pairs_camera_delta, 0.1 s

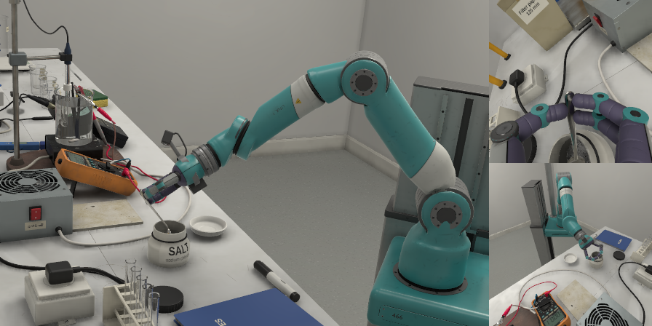R -192 67 1445, -83 51 -22, -16 15 97, 4, tips 0 -9 107, 10 8 110, -10 8 109. Camera 1592, 9 -93 -35

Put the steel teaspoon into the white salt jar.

position x=-1 y=+9 z=+3 rotation rx=-1.4 ry=+0.5 rz=-1.8 grip=-4 thumb thumb_x=+0 thumb_y=+3 thumb_z=-2 index index_x=+0 index_y=-3 index_z=-2 middle middle_x=+0 middle_y=-3 middle_z=-2
